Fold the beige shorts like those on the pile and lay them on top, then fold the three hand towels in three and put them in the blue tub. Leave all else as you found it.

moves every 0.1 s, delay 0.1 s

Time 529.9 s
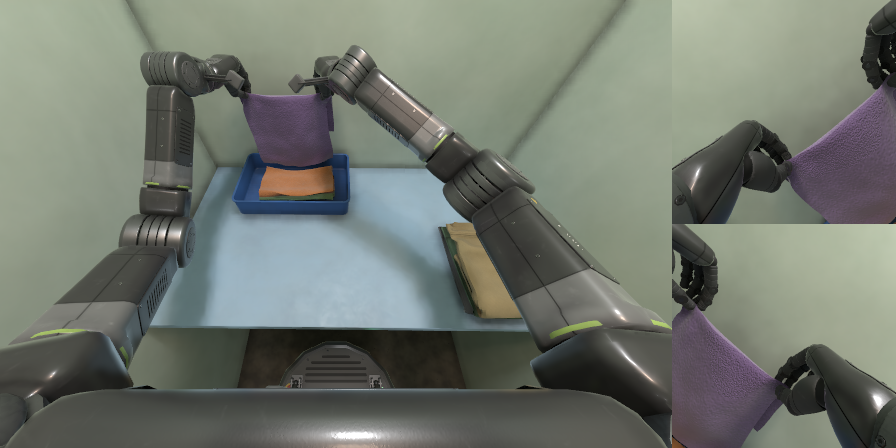C554 R490572407486586550476448582001t516544622i524560626m504560626r487552622l472554609e559565312 L437571407509586550485551415000t516455621i520441625m504441626r488447622l473445609e420587301 E500552

R501514484 L501515484497500501500
R501514484497500499500 L501514484497501501500
R501515484497500499500 L501514484497501501500
R501514484497500499500 L501513484497500500500
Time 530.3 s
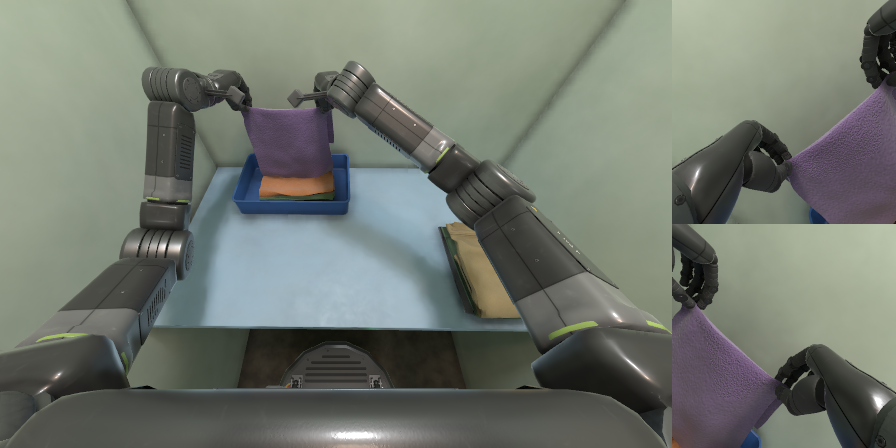C554 R490578401487588546476452584001t516544622i524560626m504560626r487552622l472554609e562569311 L437577401508588547484548414000t516455621i520441625m504441626r488447622l473445609e418593297 E500552

R501514484497500499500 L501513484497500500500
R501513485 L500513484497500501500
R501514485497500500500 L500514484497500501500
R501514485497500499500 L501514485497500501500
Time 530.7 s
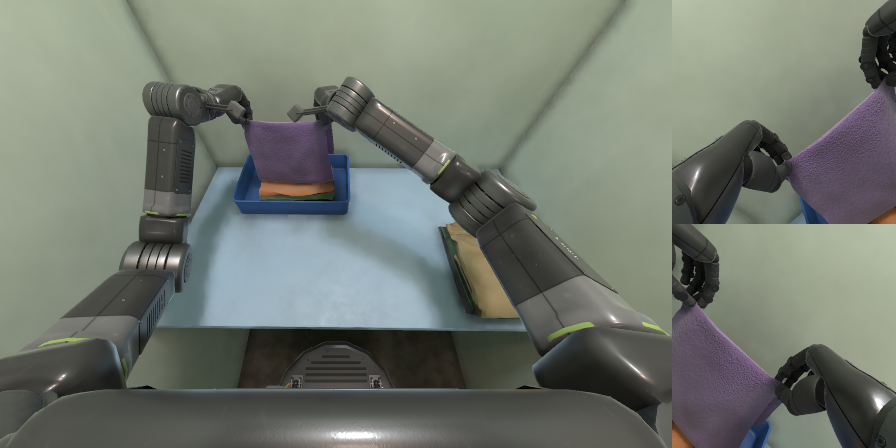C554 R489585395488589543476455586001t516544622i524560626m504560626r487552622l472554609e564573310 L437583395508590544484544412000t516455622i520441625m504441626r488447622l473445609e416598293 E500552

R502514484497500499500 L501514485497500500500
R501514484497500499500e507506497 L501515485497500500500
R501515485i496479492 L500514485497500501500
R501514485497500499500 L500514485497500501500
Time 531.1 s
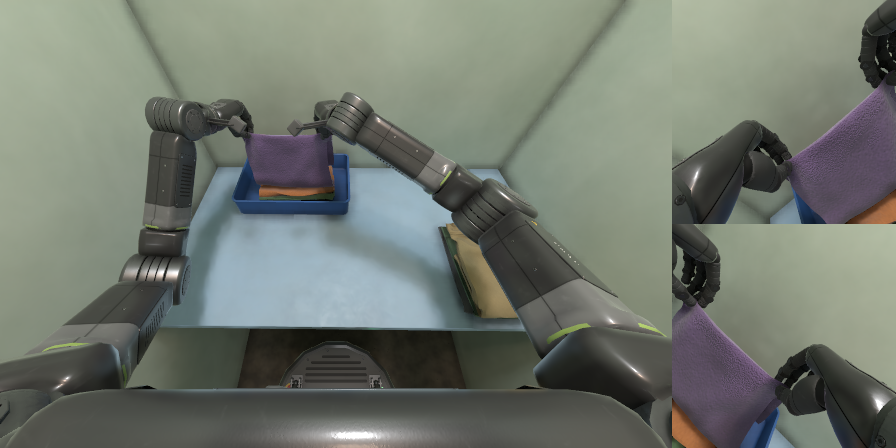C554 R489591389489591539475459588001t516544622i524560626m504560626r487552622l472554609e567576309 L437590389508591540484541410000t516455622i520441625m504441626r488447622l473445609e415602289 E500552

R501514485497500499500 L501514485497500501500
R501514485496500499500t504527486i498479491r500499500 L501515485497500501500
R501515486496500499500m501488495 L500514485496500501500
R501514487497500499500 L500513486
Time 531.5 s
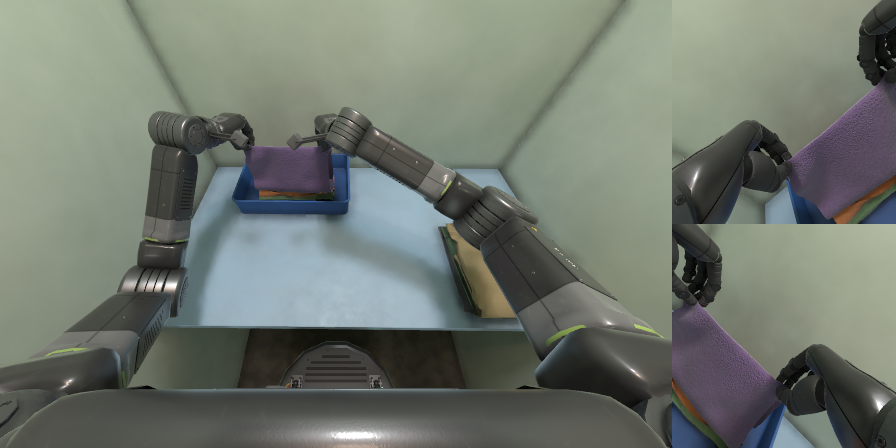C554 R489597384490593535475463589001t514544622i519560626m503560626r487552622l472554609e568580307 L437596384506593537483537409000t516455622i520441625m504441626r488447622l473445609e413606284 E500552

R501512488497500499500 L500511488497500500500
R502509490i502478491 L500509491497500500500
R502505493498500500500 L500505494
R502503496l500499500 L500502496
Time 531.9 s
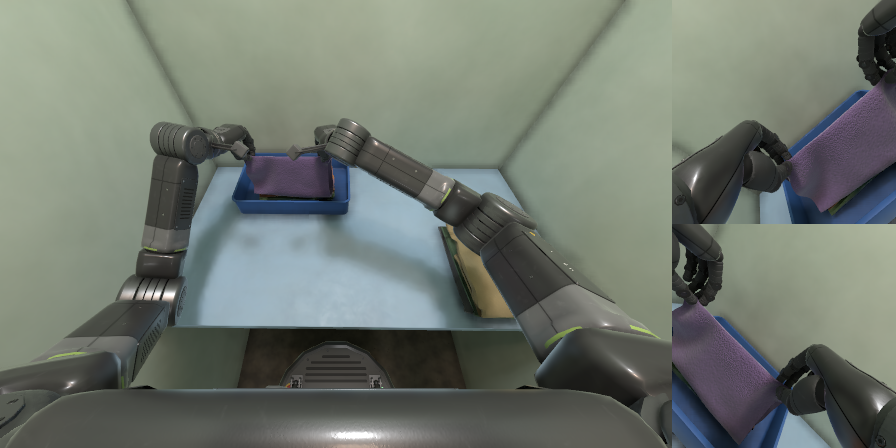C554 R490602380491594532474466591001t516544623i524559626m504559627r487551622l472554609e569582306 L437601380506594533483533407000t516455622i520441625m504441626r488447622l473445609e412609281 E500552

Rt503529485i493481492m501487494
Ri491484493r500499500
hold
Ri493482492
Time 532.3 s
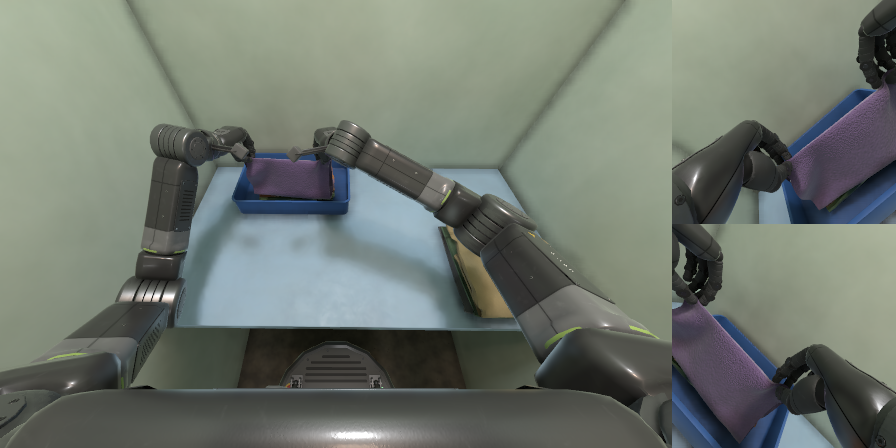C554 R489602379490594531474467591000t514543623i526557626m504559626r487551622l472553609e569583306 L437601379506594532483533407000t516455622i520441625m504441626r488447622l473445609e412609280 E500552

Ri495480491
L500498500500499501500
hold
hold
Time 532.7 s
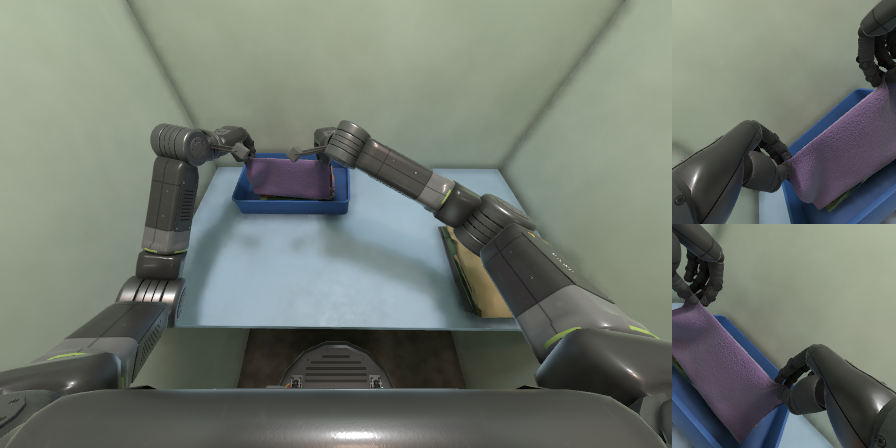C554 R489602379490594531474467591000t513544623i523558626m504559626r487550622l472553609e569583306 L437601379506594532483533407000t516455622i520441625m504441626r488447622l473445609e412609280 E500552

L500499499500500500500
hold
hold
hold
